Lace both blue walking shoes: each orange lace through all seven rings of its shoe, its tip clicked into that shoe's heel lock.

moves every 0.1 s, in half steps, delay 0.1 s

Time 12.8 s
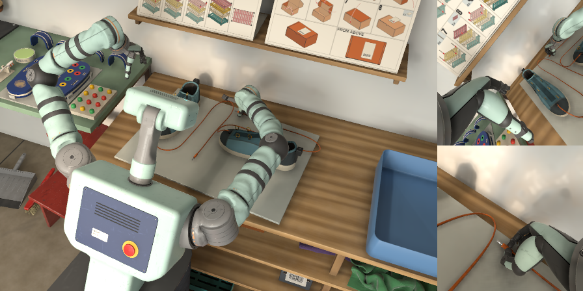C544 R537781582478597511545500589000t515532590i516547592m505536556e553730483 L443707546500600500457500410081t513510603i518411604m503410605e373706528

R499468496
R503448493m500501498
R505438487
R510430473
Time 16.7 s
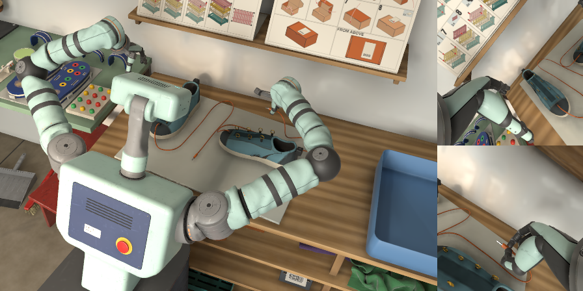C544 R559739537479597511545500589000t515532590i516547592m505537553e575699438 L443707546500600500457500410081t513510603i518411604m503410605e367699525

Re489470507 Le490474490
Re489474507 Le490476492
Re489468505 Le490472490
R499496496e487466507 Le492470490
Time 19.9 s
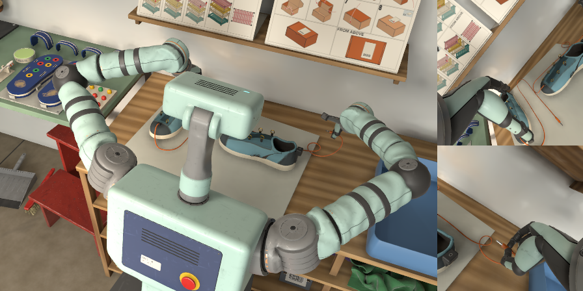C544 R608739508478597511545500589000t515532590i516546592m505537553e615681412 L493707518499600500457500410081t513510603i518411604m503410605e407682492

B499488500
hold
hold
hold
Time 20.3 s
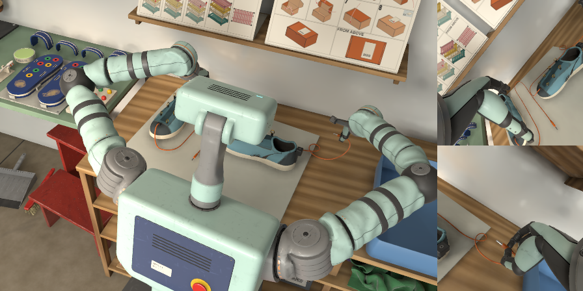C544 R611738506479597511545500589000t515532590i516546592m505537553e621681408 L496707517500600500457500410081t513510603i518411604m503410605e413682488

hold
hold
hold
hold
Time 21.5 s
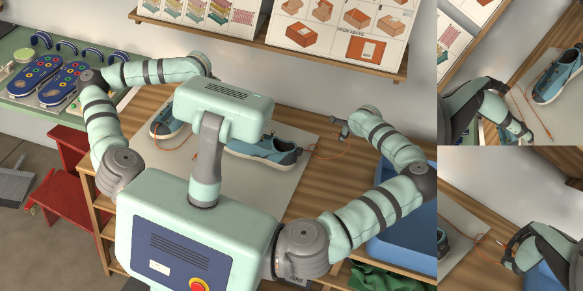C544 R611738506479597511545500589000t515532590i516546592m505537553e621681408 L508717519499600499456499410081t513510603i518411604m503410605e422686494

L576562508502502498500
L576562508
L576562510
L576560510502502500500
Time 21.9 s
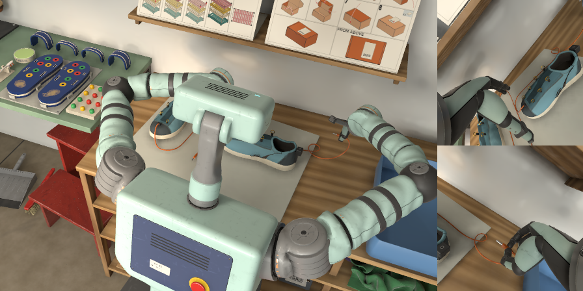C544 R611738506479597511545500589000t515532590i516546592m505537553e621681408 L525732521500600499455499411081t513510603i518411604m503410605e437696499

L572554509
L567546507
L563536506
L555528508
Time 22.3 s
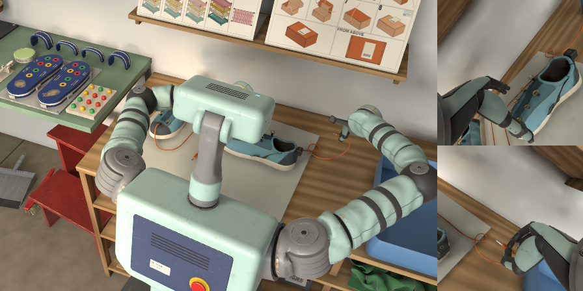C544 R611738506479597511545500589000t515532590i516546592m505537553e621681408 L541744523499600499455499411081t513510603i518411604m503410605e453704500

L553522507
L548518506
L538510504
L523504503
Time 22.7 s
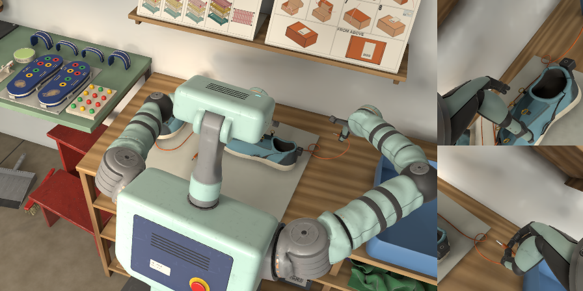C544 R611738506479597511545500589000t515532590i516546592m505537553e621681408 L552749525499600499455499411081t513510603i518411604m503410605e465708498

L511500502
L502498500
hold
hold
hold
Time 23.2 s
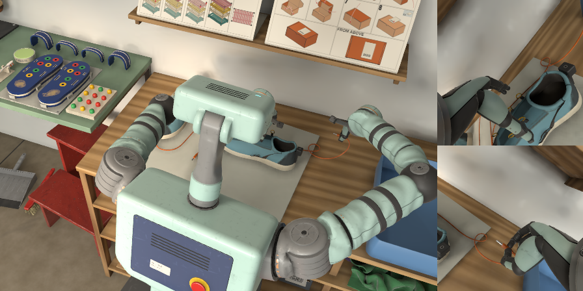C544 R611738506479597511545500589000t515532590i516546592m505537553e621681408 L555750525500600500454500411081t513510603i518411604m503410605e469709497

hold
hold
L497494497
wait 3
L494510499
L492526502
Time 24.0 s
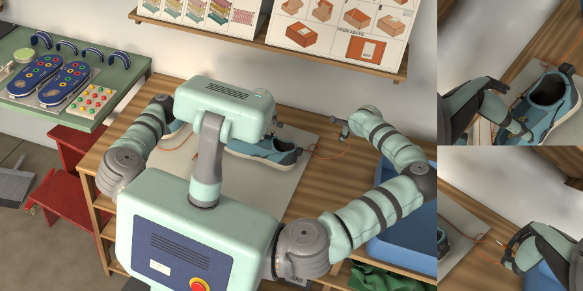C544 R611738506479597511545500589000t515532590i516546592m505537553e621681408 L555749525500600500454500411081t513510603i518411604m503410605e469709497

L494534501
L496538499
L496536499
L498536498
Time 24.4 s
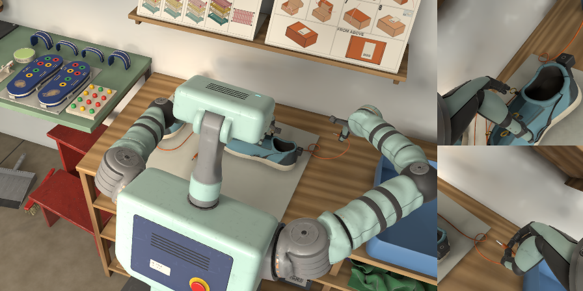C544 R611738506479597511545500589000t515532590i516546592m505537553e621681408 L554757525500600500454500411081t513510603i518411604m503410605e468713497

L498530498
L498522498
L498510498
hold
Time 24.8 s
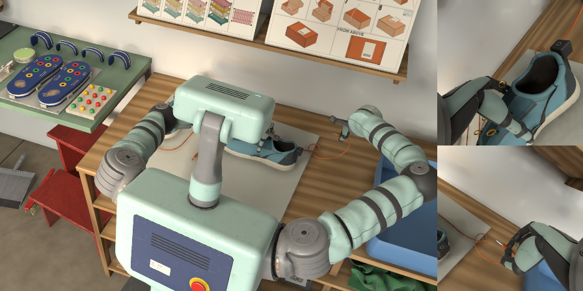C544 R611738506479597511545500589000t515532590i516546592m505537553e621681408 L554764525500600500455500411081t513510603i518411604m503410605e468717496

L497496497500502500500
Lt500498501m500503500
Lt500495501m500505500
Lm500505500
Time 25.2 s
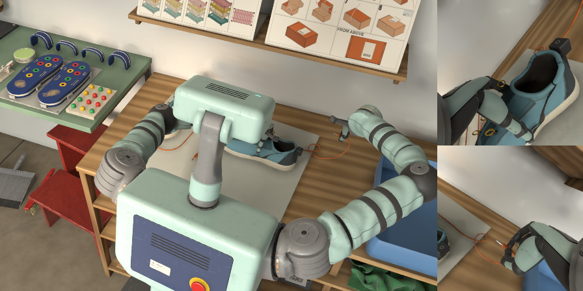C544 R611738506479597511545500589000t515532590i516546592m505537553e621681408 L554765525500600500454500411081t513510603i518411604m503411605e468717496

Lt500494501m500505500
Lt500494500m500505500
Lm500505500
Lt500496500m500505500
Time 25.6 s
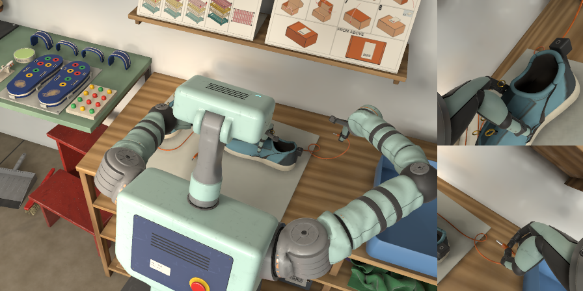C544 R611738506479597511545500589000t515532590i516546592m505537553e621681408 L554765525500600500454500411075t513502605i518411604m504418605e468717496

Lt500496501i500503501m500502500
Lt500485501i500510503m500505500
Lt501474500i499517504m500508500
Lt501471498i499516503m500510500
Lt501472498m500512500
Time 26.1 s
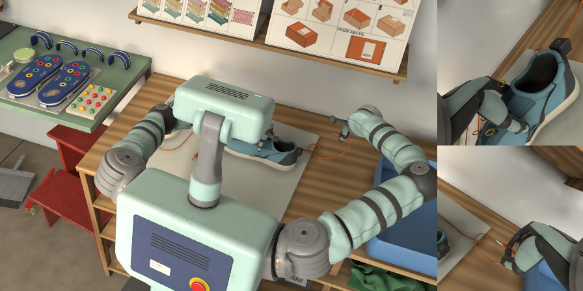C544 R611738506479597511545500589000t515532590i516546592m505537553e621681408 L554765525500600500454500411068t513499605i517418606m504419605e468717496

Lt501472497
hold
Lm500511499
L498494498
Rt502513494i504484487 L498478498
L500460498t501474496i500512501m500513499
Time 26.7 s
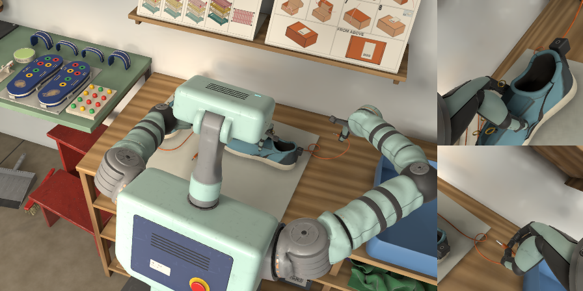C544 R611738506478597511545500589000t515532590i516546592m505537553e621681408 L554764525500600499454499411062t513495605i517420607m504421605e468717496

L498446492502510500500
L499444486502520500500
L500460480500528500500
L499478476500534500500
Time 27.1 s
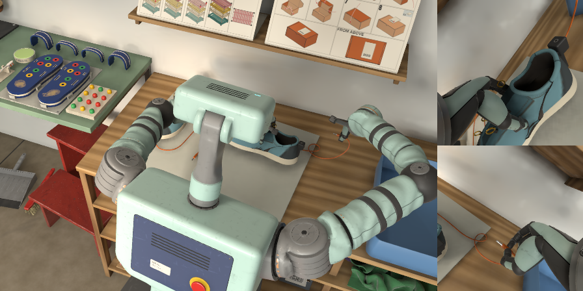C544 R611738506479597511545500589000t515532591i516546591m505537553e621680408 L554755523500600500445500417061t514495605i517420607m504421605e466713497

L499490476500538500500
L501494475500538500500
L500496473500538500500
L500494473500538500500
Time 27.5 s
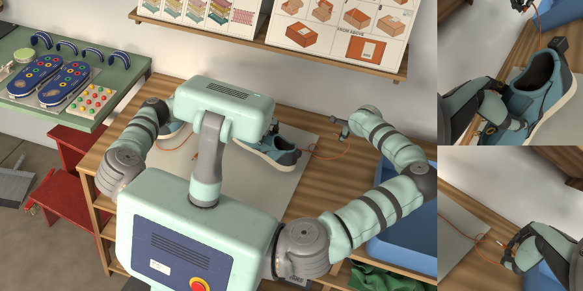C544 R611738506478597511545500589000t515532591i516546591m505537553e621681408 L554754518500600500423500436061t514495605i517420607m504421605e462713498

L500494473500536500500
L498494474500536500500
L498494474500538500500t499474497
L500496473500538500500
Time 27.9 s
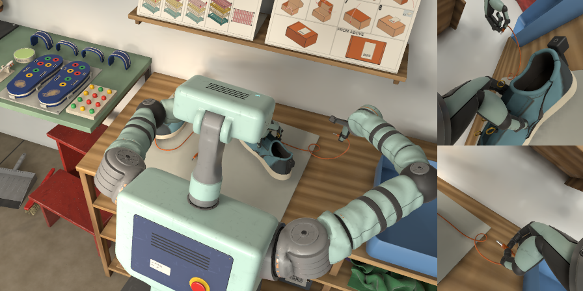C544 R611738506479597511545500589000t515532591i516546591m505537553e621681408 L555753513500600500408500460061t514495605i517420607m504421605e459714498

L501496475500538500500
L501494475500538500500
L498494474500536500500
L498494474500536500500
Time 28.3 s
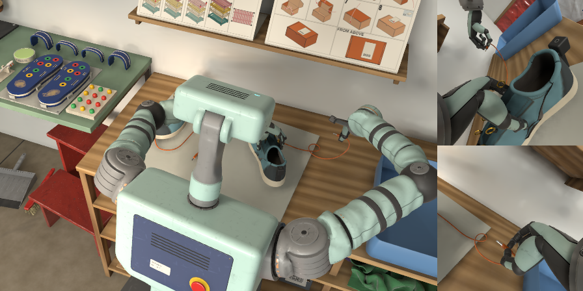C544 R611738506479597511545500589000t515532591i516546591m505537553e621681408 L555753507500600500401500488061t512495605i517420607m504421605e459716498

L500494473500538500500
L500494473500538500500
L500496473500538500500
L501498475500538500500
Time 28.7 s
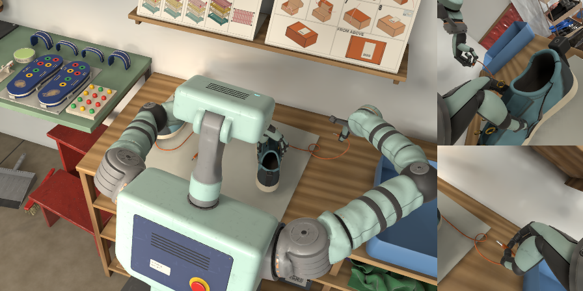C544 R611738506479597511545500589000t515532591i516546591m505537553e621681408 L555753502500600500401500517061t512495605i517420607m504421605e460717497

L501506477500534500500
L500514480500528500500
L499520486500518500500
Rt502514492i504486488 L498522492502508500500t502474496i500511501
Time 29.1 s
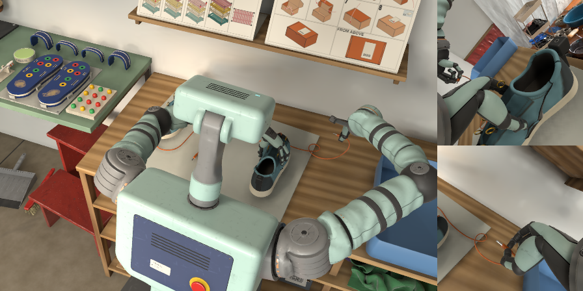C544 R611738506479597511545500589000t515532591i516546591m505537553e621681408 L556757497500600500408500540061t512495605i517420607m504421605e464720496

L497520495502504500500
L497520497
L498518498
L498518498500500500500t500480498i500508501m500510499
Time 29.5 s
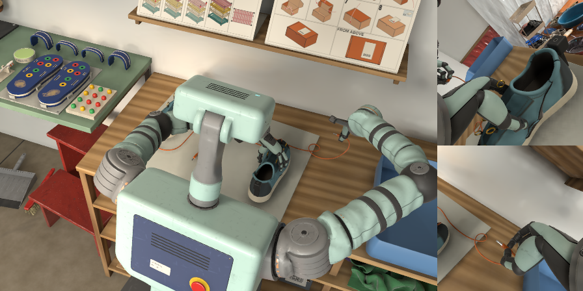C544 R611738506479597511545500589000t515532591i516546591m505537553e621681408 L556763497500600500410500543061t513494605i517420607m504421605e464723495

L498510498t500493500i500503501m500503500
L498500498t500501500i500499500m500499500
Lt500501500i500499500m500499500
Lt500501500i500499500m500499500
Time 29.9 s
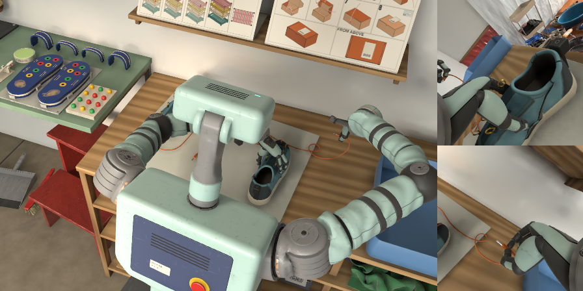C544 R611738506479597511545500589000t515532591i516546591m505537553e621681408 L556765497500600500410500543065t514497605i517418606m504419605e465725494

Lt500501500i500498499m500498500
Lt499506500i500497499m500495500
Lt499513498i500495499m500490500
Lt499513498i500493498m500493500
Lt500507499i501493498
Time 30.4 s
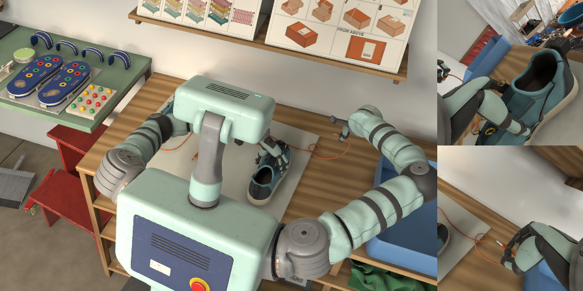C544 R611738506478597511545500589000t515532591i516546591m505537553e621681408 L556765497500600500410500543081t513506604i517414605m504411605e465725494

Li500497499
hold
L498492498i500501500
L498476498
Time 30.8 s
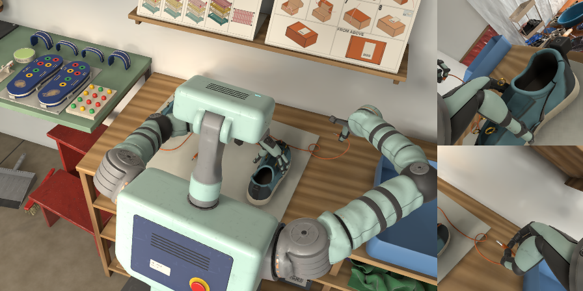C544 R611738506479597511545500589000t515532591i516546591m505537553e621681408 L556765497500600500410500543081t513511603i518410604m504410605e465725494

L498454498
L498428498i500499500
L497410497
L498410498
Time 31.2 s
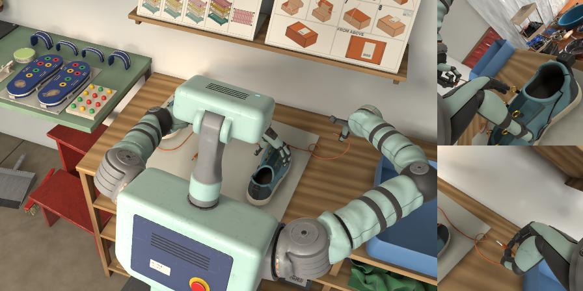C544 R611738506479597511545500589000t515532591i516546591m505537553e621681408 L556753497500600500410500543081t513511603i518410604m504410605e464720496

L500422498
L500444498
L498464498
L498480498
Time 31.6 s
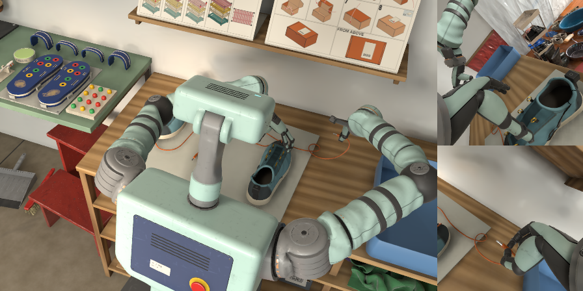C544 R611738506478597511545500589000t515532591i516546591m505537553e621681408 L556739497500600500410500543081t513511603i518411604m504410605e465710498

L498492498
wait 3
L498496498m500501500
Li499500500m500515499
Li497500500m500540488
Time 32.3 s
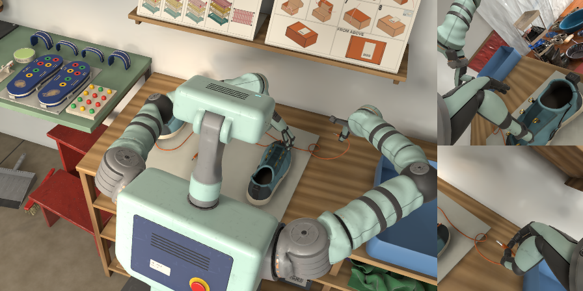C544 R611738506479597511545500589000t515532591i516546591m505537553e621681408 L556737497500600500410500543081t513511603i518411604m504411605e466709498

Li496500500m501546471
Li496500500m502535461
Lm502516469
hold
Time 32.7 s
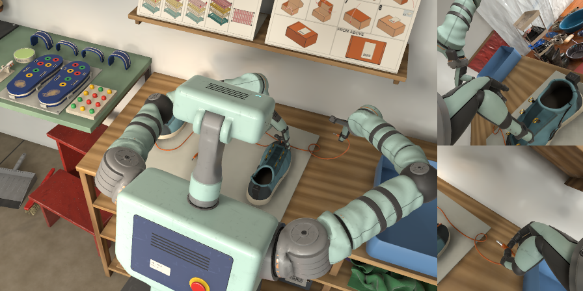C544 R611738506479597511545500589000t515532591i516546591m505537553e621681408 L556737497500600500410500543062t513511603i513411604m505461572e466709498

hold
hold
hold
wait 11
R490504500497500503500 L496502509500484500500t500493501i500503501
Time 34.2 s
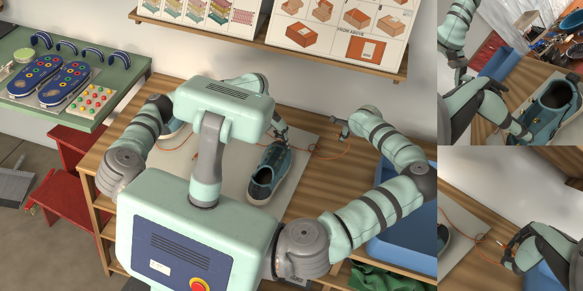C544 R611738506479597511545500589000t515532591i516546591m505537553e621681408 L556737497500600500410500543060t513511603i513412604m505463563e466709498

R480512502494498508500 L497506521498468498500t500490499i500508500
R475518506494498510500 L495508526498464498500t500486494i500512494
R475520508492498512500 L494508528498462498500t500487487i500512489
R471524507491498514500 L495508526498462498500t500489488i500510487
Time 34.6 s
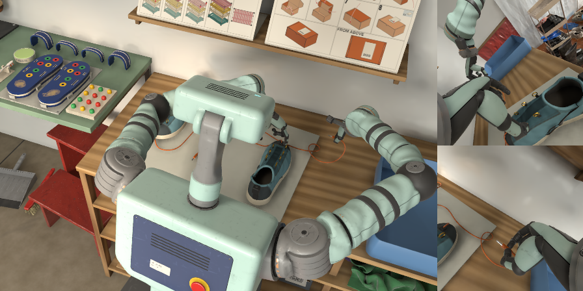C544 R607742507473596506544507589000t515532591i516546591m505537553e620682410 L555739502500600499402501522041t513498601i513424602m505463563e463709498

R465528508489498515500 L497508525498464500500t500490492i500509492
R463528508489496515500 L497506525498464500500t500490497i501510496
R463530508489496517500 L495506524498462498500t501489499i501510499
R465530508487498517500 L495508524500462498500t501489500i501512500
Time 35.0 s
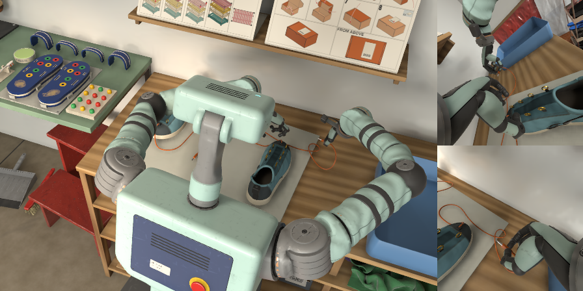C544 R600749509461592498541519589000t515532591i516546591m505537553e618687416 L555742508501600496400501493022t513485591i513436592m505463563e460709499

R465530510489498515500 L495508526500464500500i501508500
R465528510491498514500 L497508525498464500500e502490502
R465528508491498514500 L497506525498462498500t500497500i500503500
R469524507492498512500 L495506526498462500500t500505499i501503499m500500499
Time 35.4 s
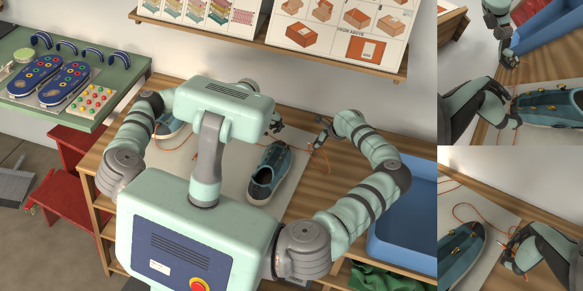C544 R592756512450586489536532588000t515532591i516546591m505537553e614694422 L555744514503600495406501465008t514475591i515446592m505464563e458707499

R473520506494498510500 L495506526498464500500t500499498i501509497m500500498
R477516505495498507500 L497508523500464498500t500499500i500501500m499500500
R480514504497500505500 L497508523500462498500m500500501
R482512504497500503500 L497508523498462500500t501500500i500499501m500500501
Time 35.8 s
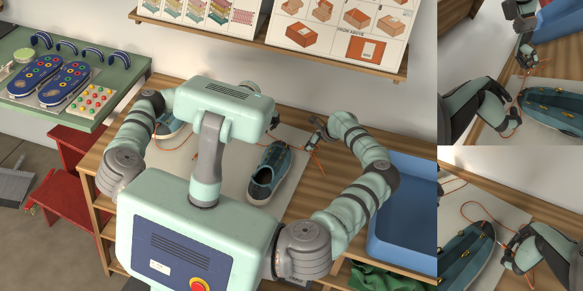C544 R587761513445582484532538587000t515532591i516546591m505537553e610699427 L555746520505600495420501440005t514475590i515450591m505464562e459706499

R484508504497500503500 L497508523498462500500t501499500i500498501
R486506503498500502500 L497508525498462500500
R484508504498500502500 L501510522498464500500t500499500
R484508504 L513522513500466500500
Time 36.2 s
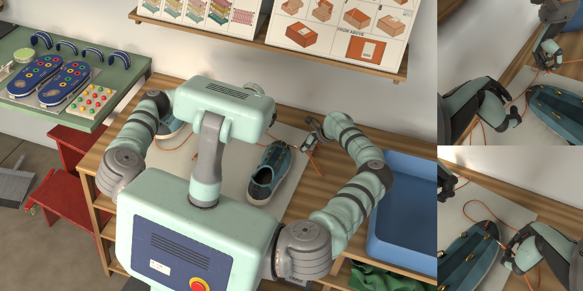C544 R583764515443580482531541586000t515532591i516546591m505537553e608702429 L554749526506600494441499419006t515474591i515448592m505464562e463706499

R486508503 L526530506500470498500
R486508503498498502500 L536534494500480498500
R486506503 L540536485500492500500
R488504501 L531528483
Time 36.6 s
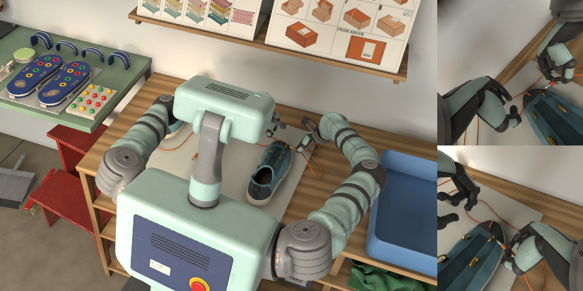C544 R581766516442579481530543585000t515532591i516546591m505537553e605704431 L561757526507600494457498410006t515474591i515448592m505464562e471709497

R490502500 L519516485
R492500500 L510506492
hold
hold
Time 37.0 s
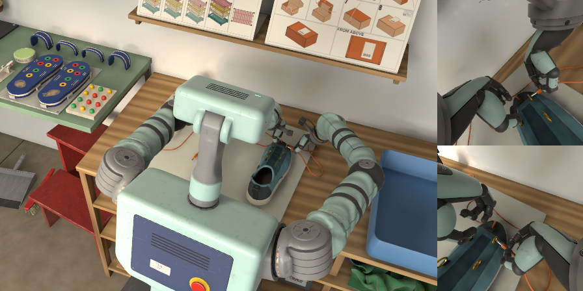C544 R579767517442579481530543585000t515532591i516546591m505537553e604705432 L565760524507600495457498410006t515474590i515448592m505464562e477711494

hold
R497498497
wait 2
Rt501514491i503486489
hold
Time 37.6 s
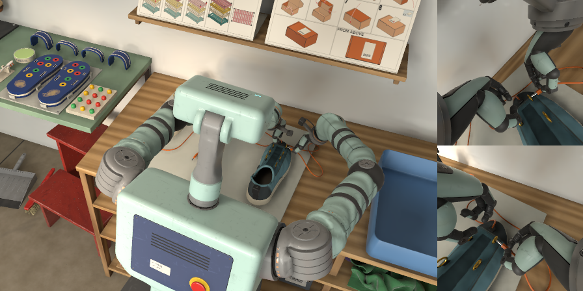C544 R579767517442579481530543585000t515532591i516546591m505537553e603705432 L565760524507600495457498410006t515474590i515448592m505464562e477711494

hold
hold
R499494496
hold
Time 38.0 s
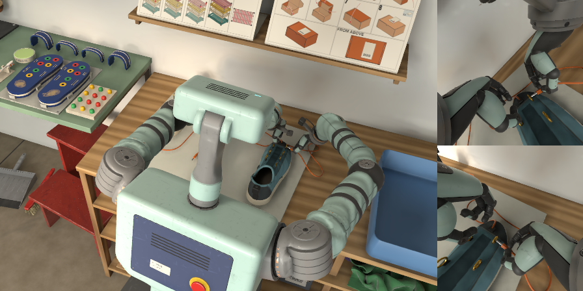C544 R579767517442579481530543585000t515532590i516546591m505537553e603705432 L565760524507600495457498410006t515474590i515448592m505464562e477711494

hold
hold
R497498497500496500500 L501498496
R494498499502492500500 L503498495
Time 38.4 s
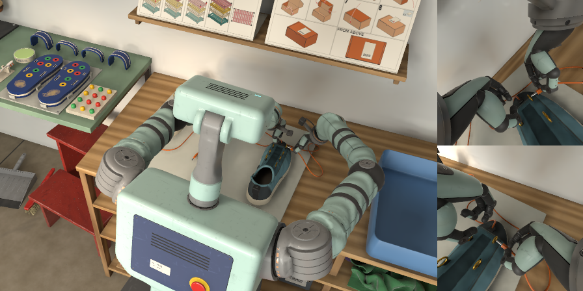C544 R579767517442579481529543586000t515532590i516546591m505537553e604705432 L565760524507600495457498410006t515474590i515448592m505464562e477711494

R490496502 L505498495
R486492503 L505500493
R486492501 L503498495
R490494500e486496509 L501498496
